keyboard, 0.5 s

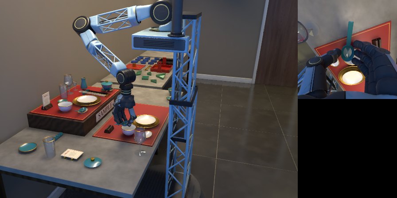R -127 696 1401, -3 100 1, -78 -3 62, 37, tips 0 -30 176, 30 25 177, 0 30 179, -30 26 178. Base. Camera 826, 1 37 93, 100 -2 0

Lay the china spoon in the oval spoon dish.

> d109 f51 w39 q20 x15
